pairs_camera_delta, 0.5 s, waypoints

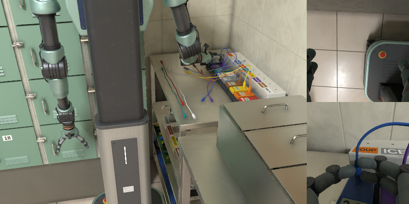R 393 -268 1841, 90 -13 41, 42 44 -79, 4, tips 0 -12 129, 12 8 131, -12 10 131. L -434 245 1700, -3 79 61, 99 -7 15, 126, tips 0 75 145, 12 -74 147, -12 -74 147. Base. Camera 1641, -3 -87 -49

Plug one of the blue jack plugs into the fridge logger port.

R: position x=-1 y=+7 z=+4 rotation rx=+0.0 ry=-0.1 rz=+0.2 grip=-4 thumb thumb_x=+0 thumb_y=+9 thumb_z=-5 index index_x=+0 index_y=-7 index_z=-3 middle middle_x=+0 middle_y=-8 middle_z=-4 | L: position x=+0 y=+0 z=+0 | base forward=+0 left=+0 turn_left=+0.0
